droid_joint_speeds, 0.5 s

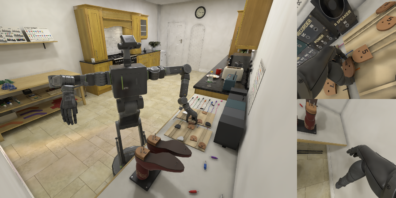R joints 98 108 -81 136 -98 70 -150, 297 -400 326, 0 0 -100, 100 1 0, 96, tips 15 -12 123, 21 106 124, 4 106 125, -13 107 122, -28 104 102. L joints 69 96 -128 117 -4 -46 122, 245 512 24, 5 3 -100, -78 -63 -6, 42, tips 14 -5 124, 16 -80 125, 6 -44 72, -10 -40 63, -21 -40 56. Torso joints 396. Base. Camera 1094 -216 778, -85 30 -44, 34 94 0

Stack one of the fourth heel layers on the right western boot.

[0.00, 0.01, 0.00, 0.00, 0.00, -0.01, -0.01, 0.00, 0.000, 0.000, 0.000, 0.000, 0.000, 0.000, 0.000, 0.000, 0.000, 0.000, 0.000, 0.000, 0.000, 0.000, 0.000, 0.11, -0.04, 0.35, 0.32, 0.57, -0.42, -0.57, 0.74, -0.002, -0.003, 0.000, 0.000, 0.005, -0.001, 0.000, 0.000, -0.010, 0.000, 0.000, -0.009, -0.001, -0.002, -0.005, 0.000, 0.000, 0.000, 0.000]
